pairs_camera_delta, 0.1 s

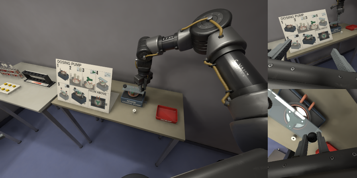R 58 1 686, 0 72 70, 80 -42 43, 25. L -549 143 403, 59 -44 68, 73 66 -20, 110. Head -14 44. Camera 1467, 0 -72 -70

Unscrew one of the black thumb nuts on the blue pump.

R: position x=-1 y=+0 z=+0 rotation rx=+0.0 ry=-20.5 rz=-19.8 grip=-11 | L: position x=+0 y=+0 z=+1 rotation rx=+0.0 ry=+0.0 rz=-0.1
